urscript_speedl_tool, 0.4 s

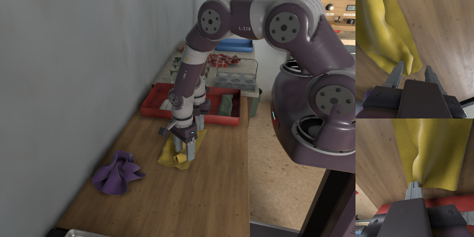R 88 612 874, 13 99 -3, -94 13 32, 1. L 15 588 681, 5 100 -4, 58 -6 -81, 58. Base. Camera 1419, -1 55 84, 100 2 0

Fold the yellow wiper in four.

speedl(in_tool([0.000, 0.000, 0.000, 0.00, 0.00, 0.00]), a=5) # right
rq_move(255) # right
speedl(in_tool([-0.001, -0.002, -0.029, 0.00, 0.00, 0.00]), a=5) # left
rq_move(97) # left
set_base([0.000, 0.000, 0.000])
